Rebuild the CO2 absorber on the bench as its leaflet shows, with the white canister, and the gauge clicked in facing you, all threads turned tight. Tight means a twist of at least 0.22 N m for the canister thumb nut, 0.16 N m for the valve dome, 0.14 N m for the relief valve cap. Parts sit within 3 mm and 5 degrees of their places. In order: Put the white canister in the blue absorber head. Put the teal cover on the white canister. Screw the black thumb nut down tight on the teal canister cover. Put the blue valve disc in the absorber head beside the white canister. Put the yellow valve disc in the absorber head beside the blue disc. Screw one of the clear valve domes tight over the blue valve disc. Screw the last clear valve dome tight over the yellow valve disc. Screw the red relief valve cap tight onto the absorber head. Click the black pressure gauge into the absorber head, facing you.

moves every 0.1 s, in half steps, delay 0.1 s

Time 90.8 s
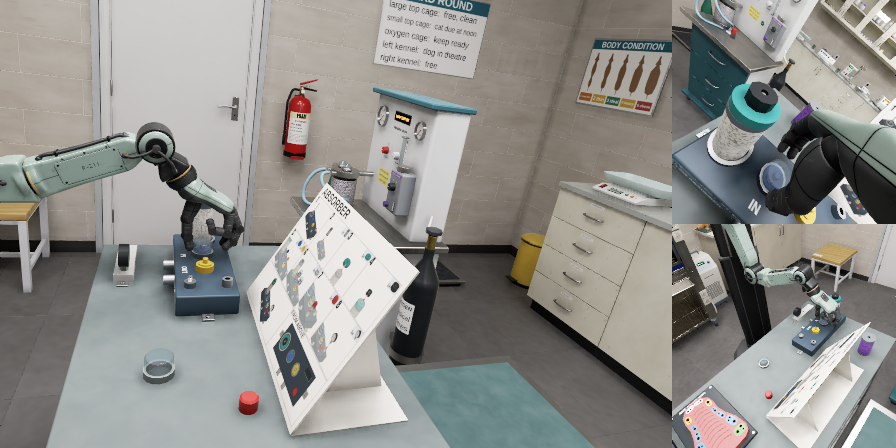C519 R443609504500600500589500545061t518512649i531592650m508592650r487548579e341574456

R518500536t503507500
R530500527t501508499
R537500514t499509499
R540500502t497509499
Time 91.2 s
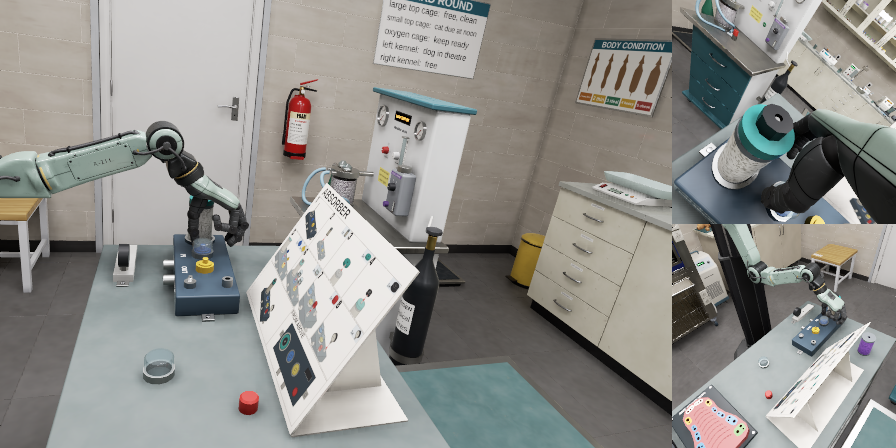C519 R447609512500600500589500545058t525515649i531592650m508592650r487548579e347571460

R538500486t495506500
R533500472t494503500
R522500459t491500500
R509502454t492497500
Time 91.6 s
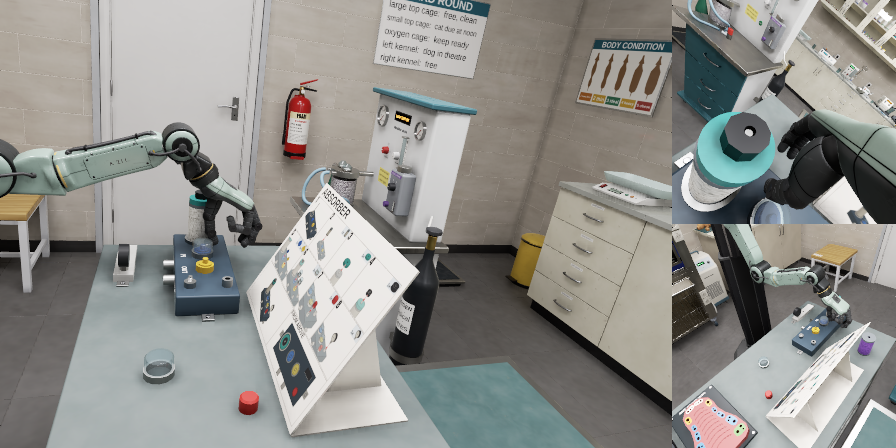C519 R454609511500600500589500545048t525526648i531592650m508592650r487548579e351569461

R490504456t493493500
R478504462t495491501
R466504472t498489501
R461502482t501490501
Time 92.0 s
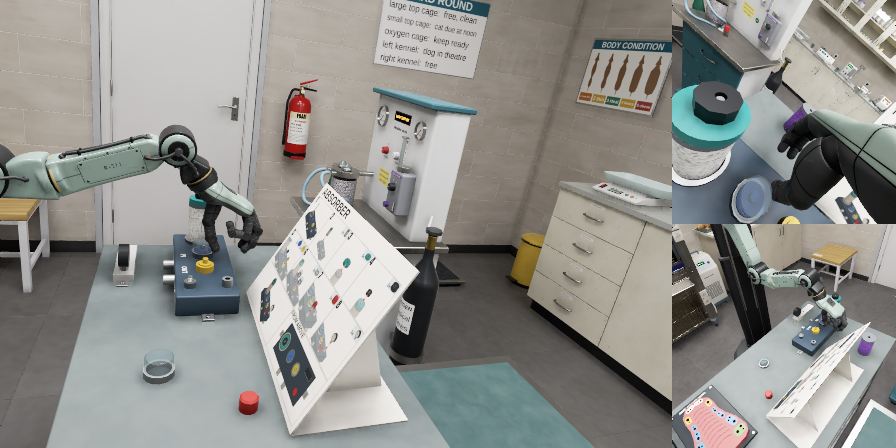C519 R454609502500600500589500545047t515526648i531592650m508592650r487548579e349570457

R469502482t504492500
R476502482t505495500
R468500504t504499500
R454502526t502503500
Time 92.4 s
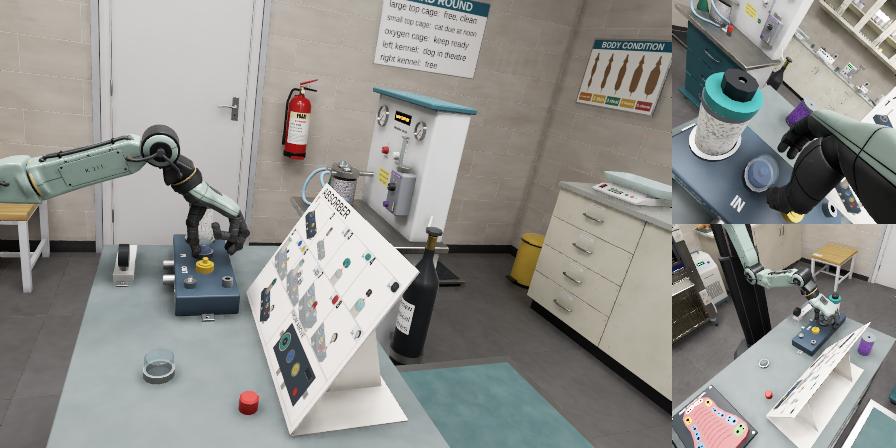C519 R447609498500600500589500545058t517516648i531592650m508592650r487548579e343573455

R467500525t501504500
hold
hold
hold
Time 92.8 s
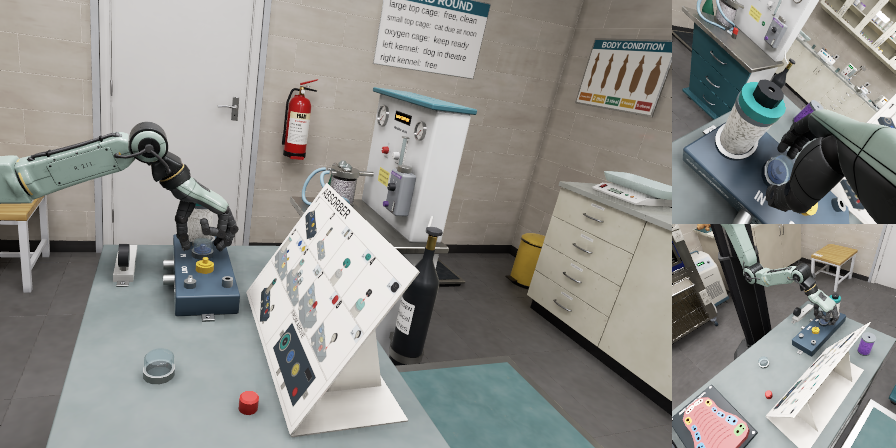C519 R440609502500600500589500545054t519519648i531592650m508592650r487548579e338575455

hold
hold
R497500500500492500500t500503500i500497500m500497500
R497504500500486500500t500507500i500494500m500493500
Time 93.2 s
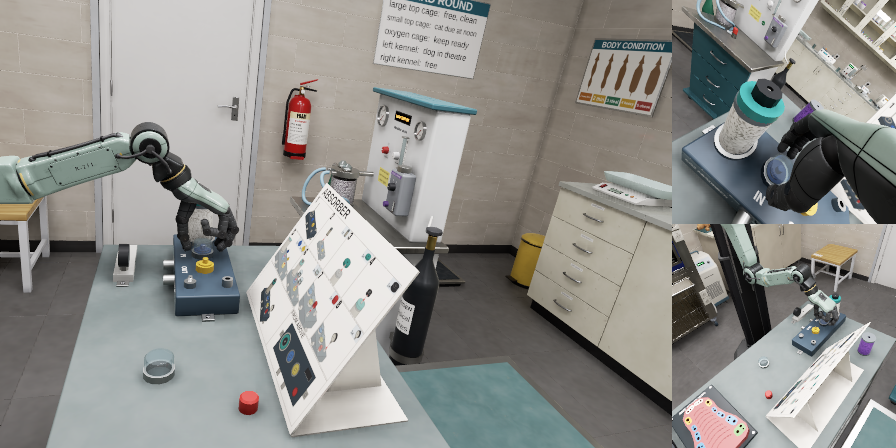C519 R441609502500600500589500545054t519519648i531592650m508592650r487548579e338574455

R500504500500490500500t500509500i500491500m500490500
Rt500511500i500490500m500494500
Rt501506499i499498500m500498499
Rt501517496i499495498m500494497r500501497
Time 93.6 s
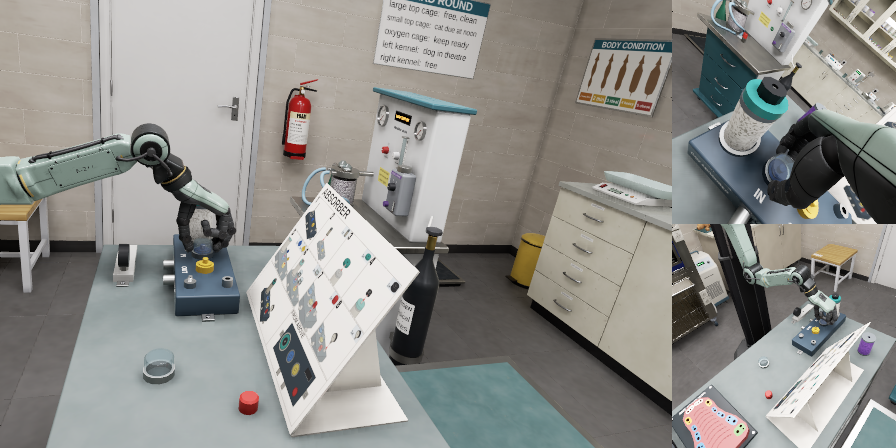C519 R440610502500600500586500551039t519526649i531583650m508584650r487548579e339574454

Rt503529491i498489496m500488495r500500496
R503498500500502500500t503530491i499488497m500487495
R503498500500516500500t503531491i498485497m499485496r500500497
R503498500500532500500m499484495r500500497
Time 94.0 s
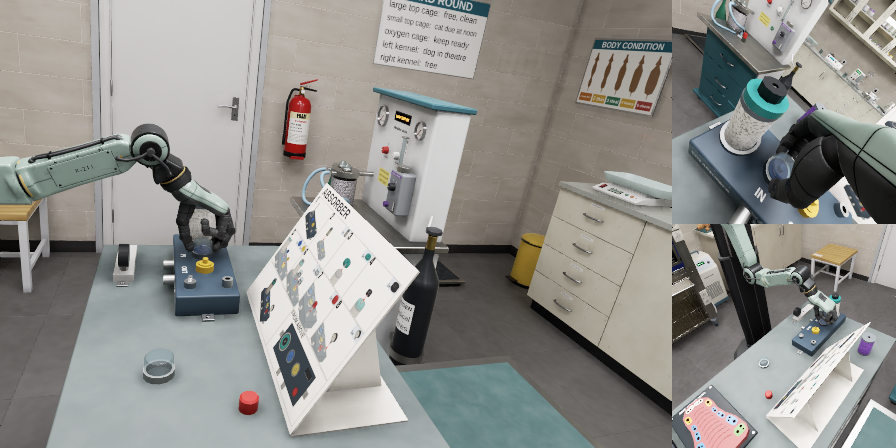C519 R440610502500600500586501551036t519528648i531583649m508584649r487548576e339574454

R502498501501540498500r500500497
R503498500498540499500t504532490m500485495r500501497
R501498498498540499500i498487496r500501497
R501498498500542500500
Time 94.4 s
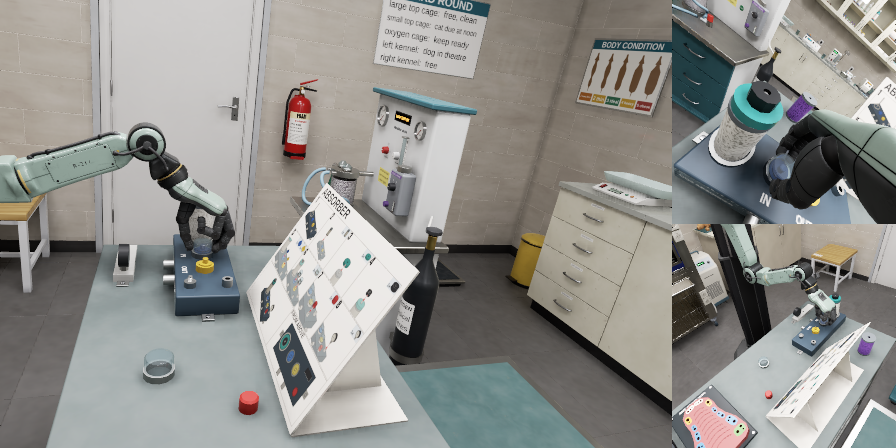C519 R440610502500600500596500527036t517528648i531582650m508583649r487549572e337575456

R501498498500542500500t507532490r500501497
R502498497498540499500
R502498497498540499500
R501498496499542502500t510532490r500502499
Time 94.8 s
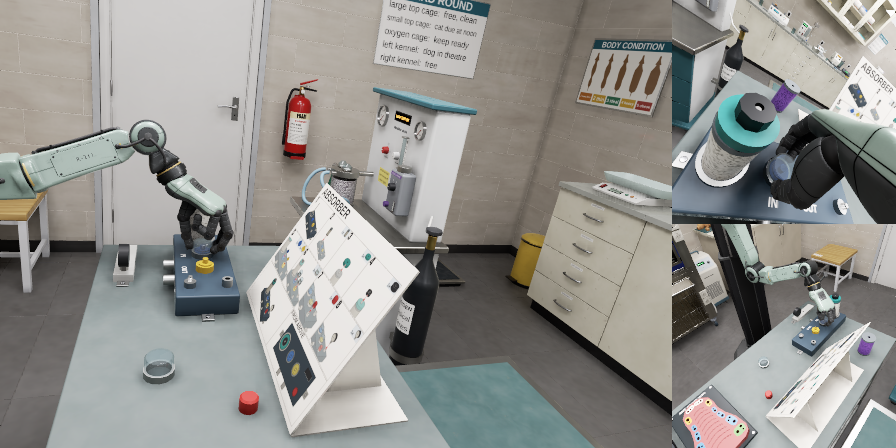C519 R440610502500600500600500498036t515528648i531581649m509584650r487550568e337574459

R502498494499536502500
R501498496500528500500t514532491m498483494
R501498496500518500500t516532491
hold
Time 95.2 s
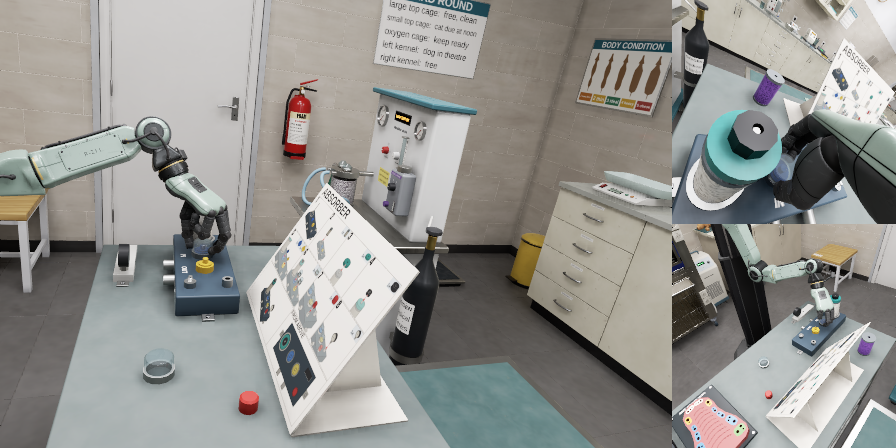C519 R440610502500600500596500474035t511529648i532581649m508584650r487552567e339573462

Rt518532490
hold
Rt515525494i498491498m500488496
Rt505508499i499497499m500496499
Rt499500500i499500500m499500500
Rt499500500i500501500m499501500
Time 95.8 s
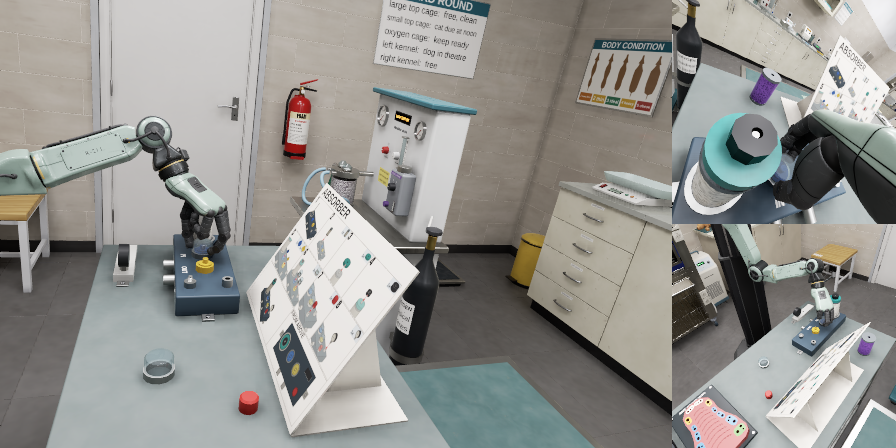C519 R441610502500600500596500471037t511527648i532582649m508584650r487552567e339573462

Rt500500499
Ri500501500m500502500
Rt500499500i500503500m500503500
Rt503494500i499508500m501507500r500498503
Rt507490501i499511500m501509500r500497507
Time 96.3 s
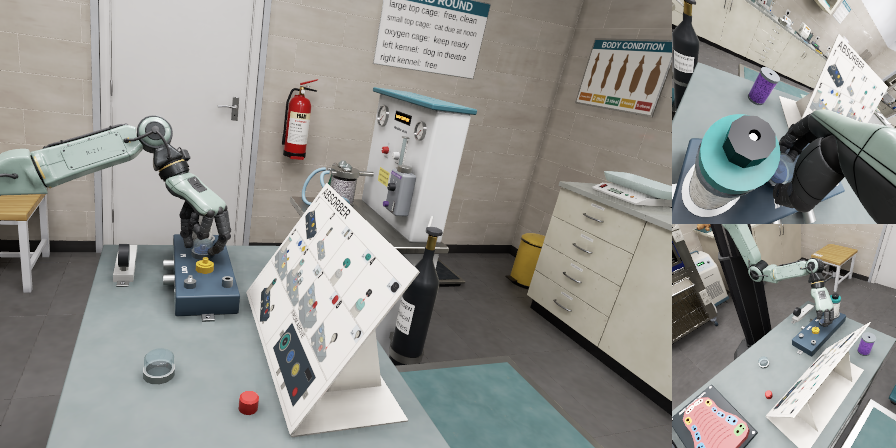C519 R441609502500600500595500470042t511524648i532585649m507587650r487552567e339573462

Rt507493501i499508501m501506500r500497508
Rt505498501r500498507
Rr500499505
hold
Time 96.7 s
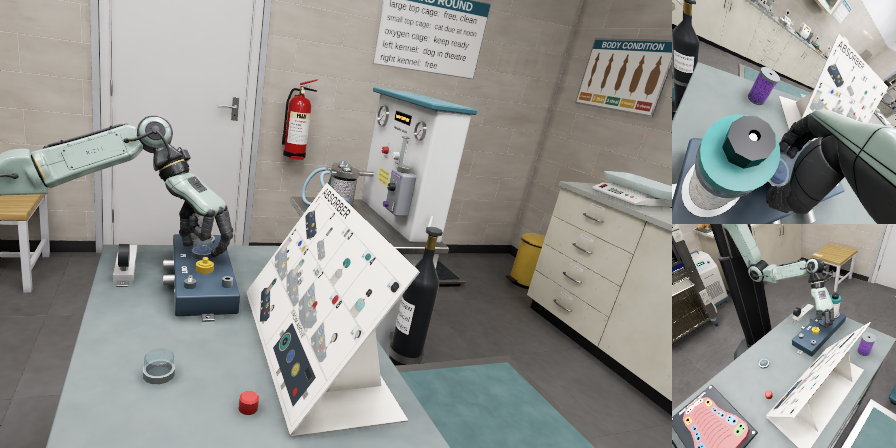C519 R441609502500600500595500470058t518517649i531595650m508594650r487548577e339573462

Rr500500502
R500498500
R500484500
R500468500t501500500
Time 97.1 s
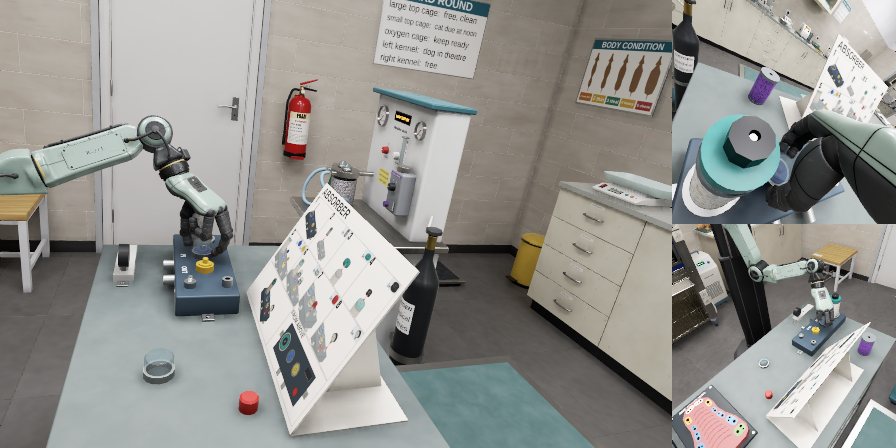C519 R441608502500600500595500470058t519518649i531595650m508594650r487548579e340573463

R498452499
R500444497
R502456484
R504476464500498500500
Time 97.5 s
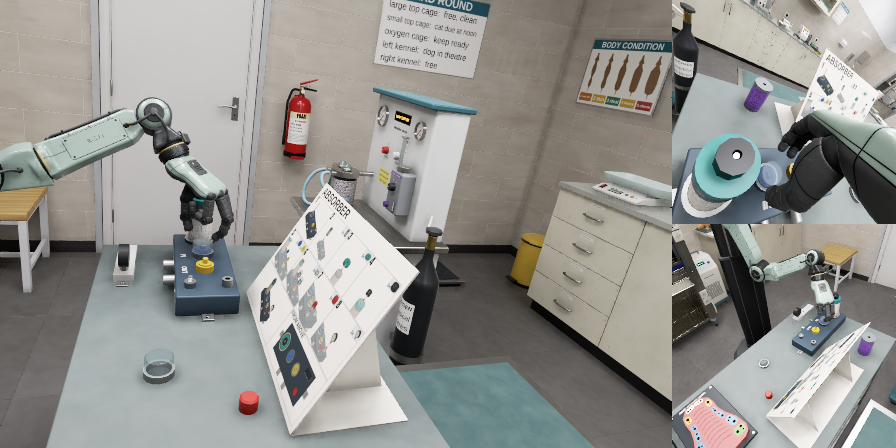C519 R441599501500600500595500470058t520518649i531594650m508594650r487548579e341572464

R506496438499496502500
R507508416500496500500
R508514394500494500500
R510516378500494500500
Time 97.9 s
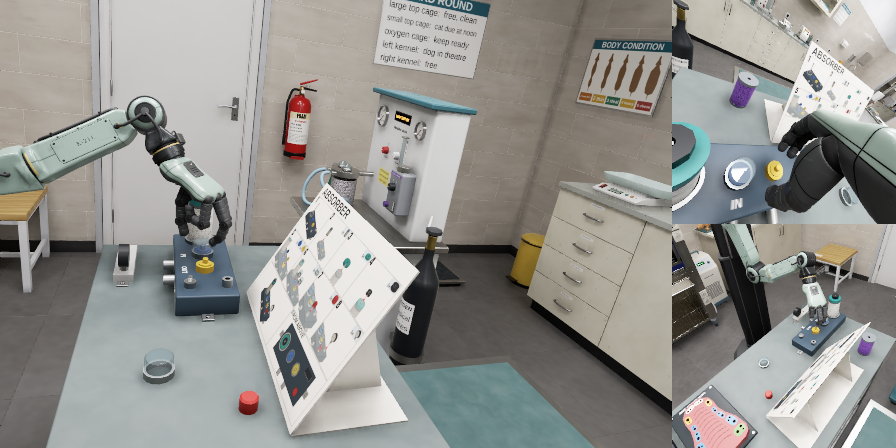C519 R442598486500600500596500473058t520518649i531594650m508594650r487548579e340574459

R510516374500494500500
R510516374498494499500
R510518374498494499500
R509518375500494500500
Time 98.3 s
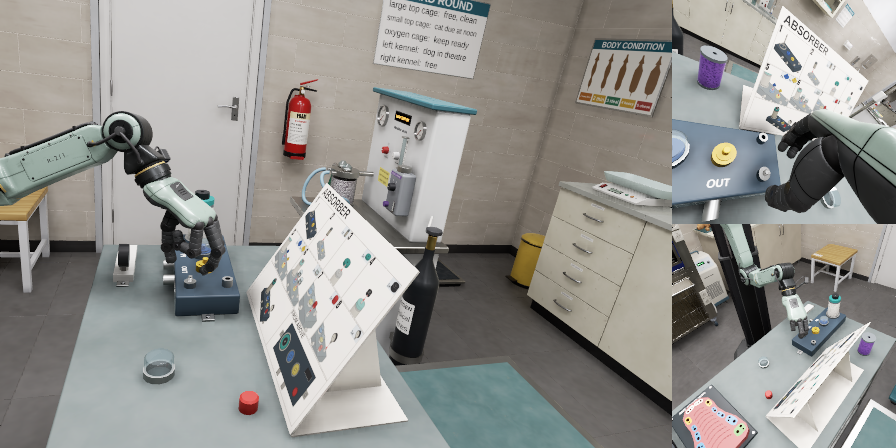C519 R444602458500600500598500478058t520518649i531594650m508594650r487548579e335576449

R510516374498494499500
R510516374498496499500
R511516377498496499500
R511516384498494499500
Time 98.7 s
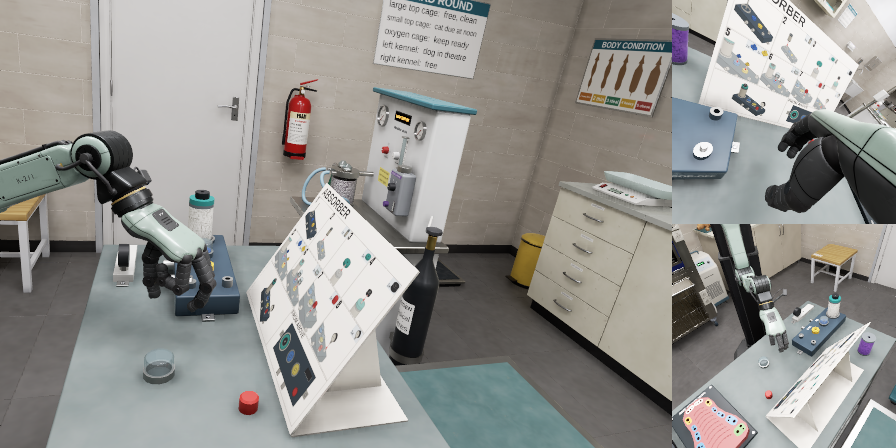C519 R446606430500600500598500482058t520518649i531594650m508594650r487548579e335576442

R508514401
R505512425498498499500
R503516455
R501522478499498502500
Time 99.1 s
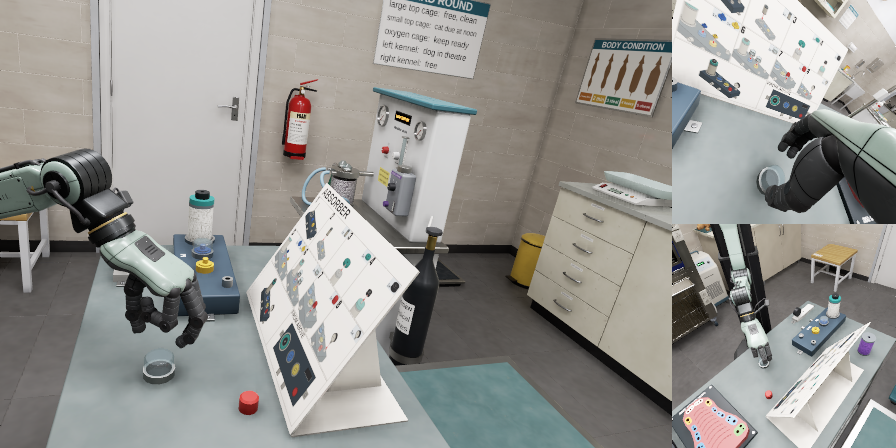C519 R448609410500600500599500486058t520518649i531594650m508594650r487548579e339575435

R500514493
R501504498498500499500
hold
hold
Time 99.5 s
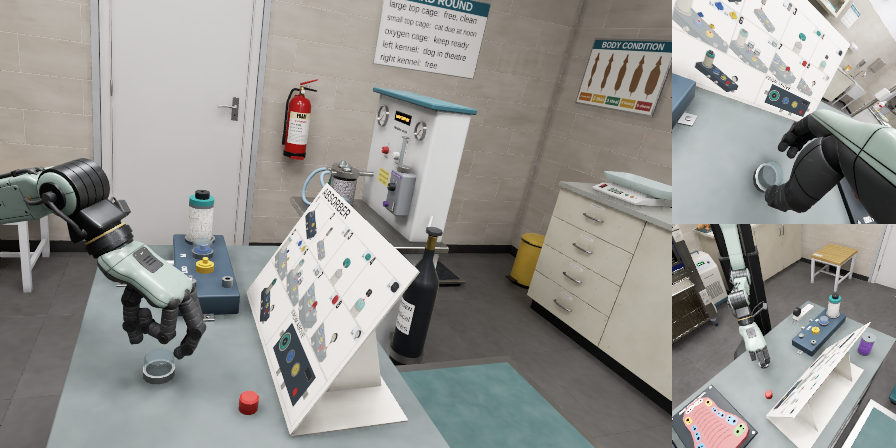C519 R448611409500600500599500486058t520518649i531594650m508594650r487548579e339574435

R500508500
R500520500
R500534500
R500540500
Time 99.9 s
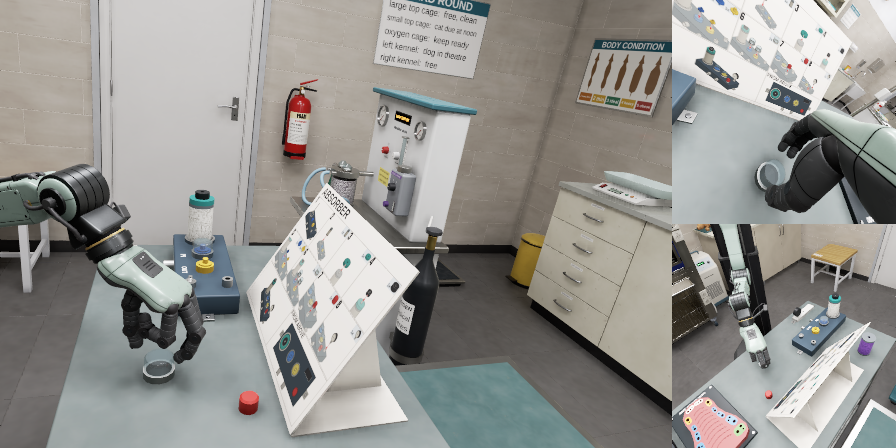C519 R448615409500600499599500486058t520518649i531594650m508594650r487548579e338575435

R499534502
R499522502501502498500
R499512502
R500502500500500500500
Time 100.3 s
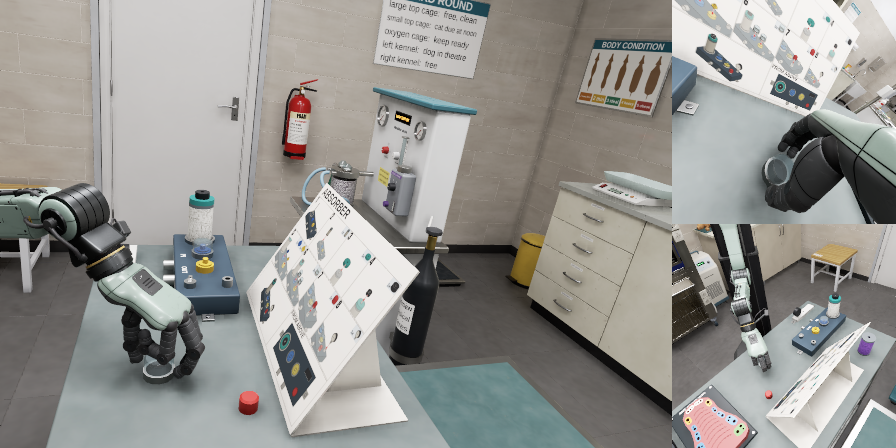C519 R448621409500600500599500485058t520518649i531594650m508594650r487548579e337575436

hold
hold
Rt500502500i500498500m500498500
Rt500505500i500495500m500495500
Rt500505500i500494500m500495500
